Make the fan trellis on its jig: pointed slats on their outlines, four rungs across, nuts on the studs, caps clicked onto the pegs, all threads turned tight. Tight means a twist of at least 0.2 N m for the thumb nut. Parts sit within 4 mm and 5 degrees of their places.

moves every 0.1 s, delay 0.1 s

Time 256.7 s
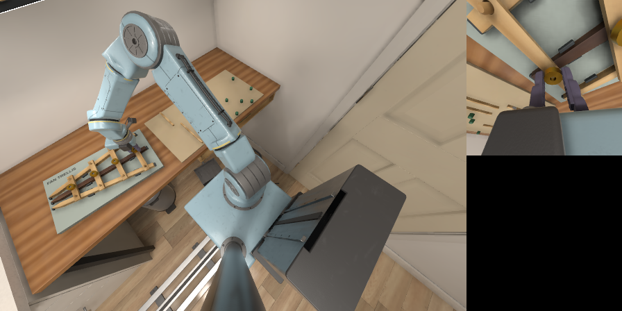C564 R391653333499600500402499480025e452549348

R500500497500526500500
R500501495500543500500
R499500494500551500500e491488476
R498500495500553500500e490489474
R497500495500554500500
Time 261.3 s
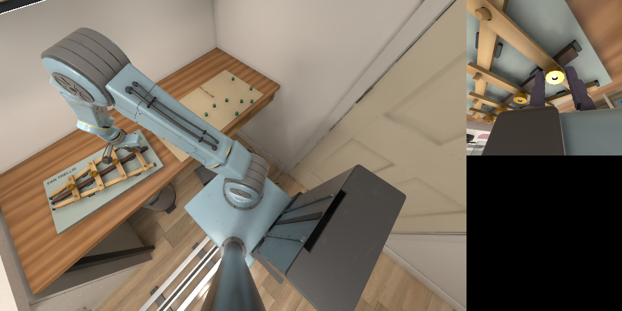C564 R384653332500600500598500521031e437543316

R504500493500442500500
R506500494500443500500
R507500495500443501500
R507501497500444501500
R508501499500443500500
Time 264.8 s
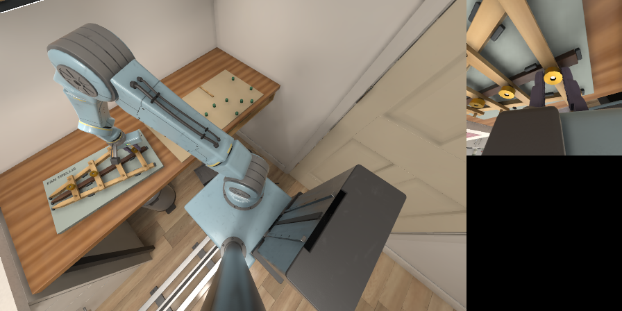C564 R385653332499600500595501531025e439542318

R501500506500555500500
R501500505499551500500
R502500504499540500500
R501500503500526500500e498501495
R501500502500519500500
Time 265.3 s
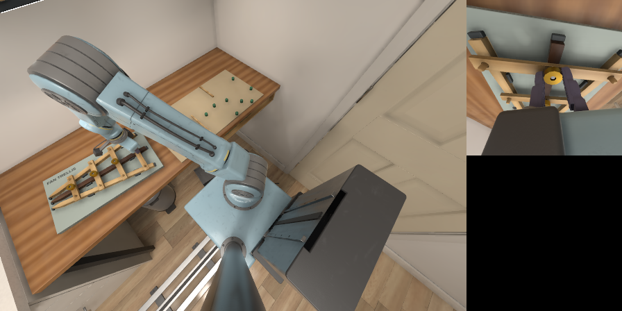C564 R385654335499600500583500445025e435543310

R501500501500518500500
R501500501500518500500
R501500501500518500500
R502500501500518500500
R502500501500518500500
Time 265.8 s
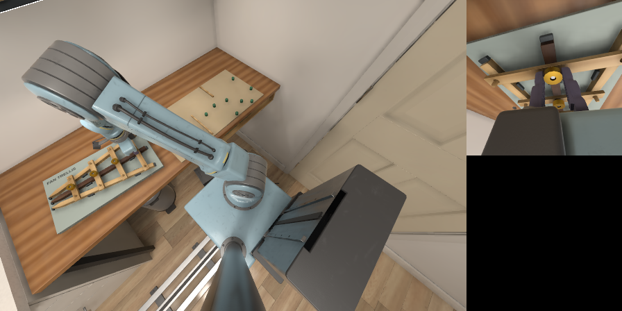C564 R386654335499600500560500420025e435543307

R500500500500497500500
hold
hold
hold
hold
R500500500500502500500
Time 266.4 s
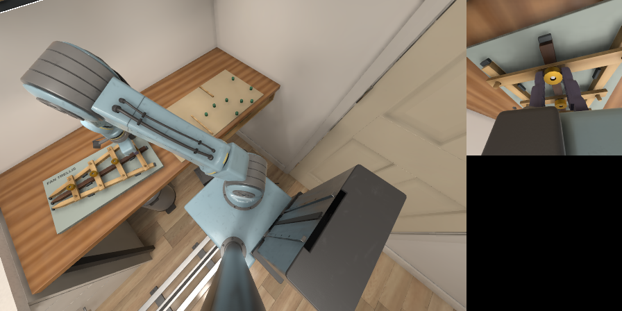C564 R386654336499600500559500419025e434543306

R500500500500504500500
R500500500500504500500
hold
hold
R500500500500501500512
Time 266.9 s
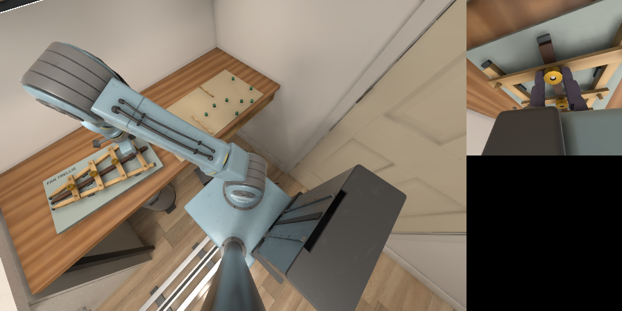C564 R386654335499600500557500418025e434543306

hold
hold
R500500500
R499499501
R498499503
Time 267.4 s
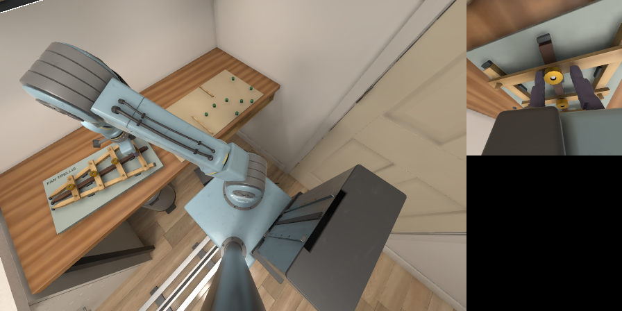C564 R386653336499600500556500417037e434543306

R498495504
R499490502
R503484503500499499500
R510480506500496499500
R520483514500490500487
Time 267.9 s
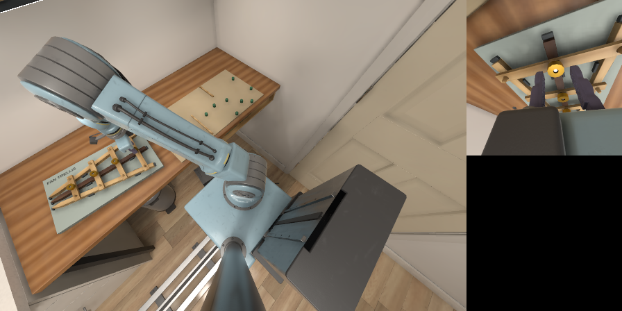C564 R386648337500600500557500418037e436541306

R533491523500482500500
R541498529500476500500
R544501531500473500500
R544502530500471500500
R544502530500471500500
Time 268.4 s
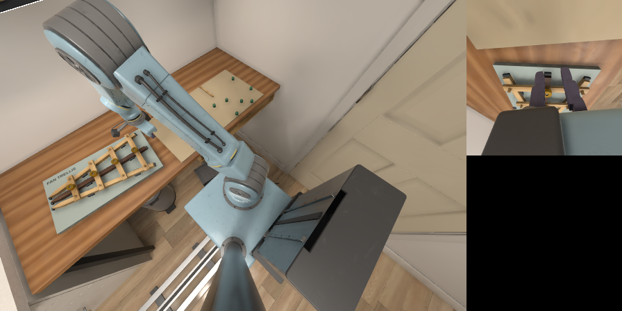C564 R406645351500600500585500447024e448533316

R544501531500471500500
R543501530501471500500
R544501530501470500500
R543501530500471500500
R543501530500471499500
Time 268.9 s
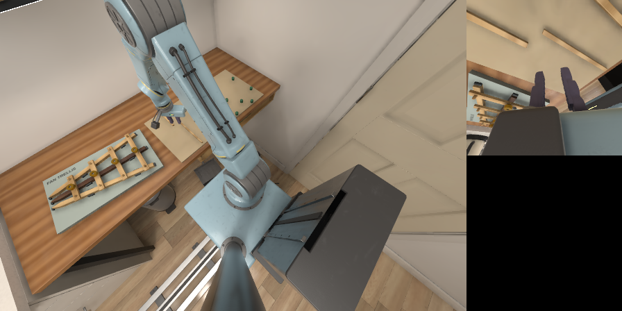C564 R430645368499600500600501501024e464529332

R543502530500471499500
R542502529500471500500
R541502528500471500500
R536504524500472500500e531504521
R528508519500473500500e526506520
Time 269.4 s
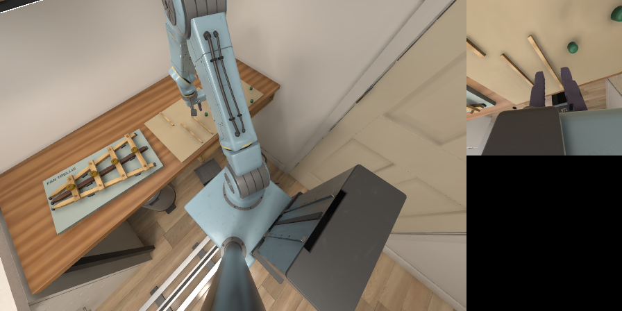C564 R453646384499600500585501553024e481529345

R519511514501478500500e517508517
R509512507501485500500e506508512
R504510502500492500500
R501505501
hold
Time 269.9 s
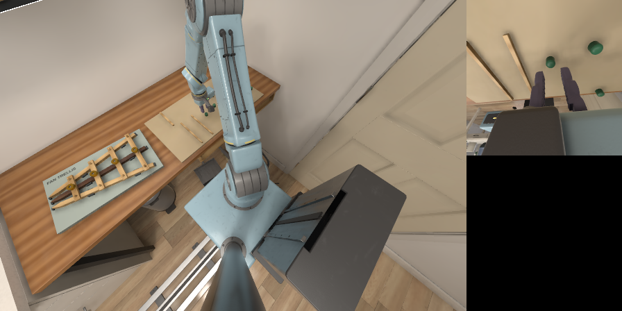C564 R460652389499600500565501576024e489533353

hold
hold
hold
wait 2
R501509500500499499500
R501518500501498499500
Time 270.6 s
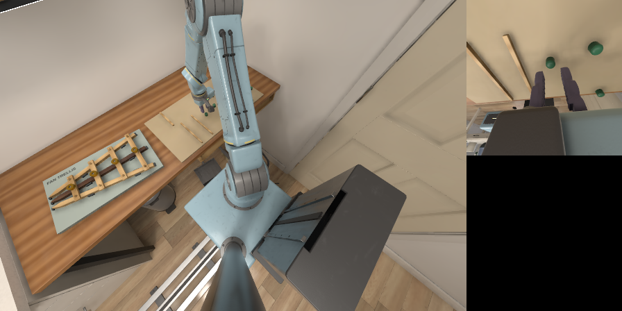C564 R460652389499600500565500576024e489533353

R500520501
R501517501
R501510501
R501504501
hold
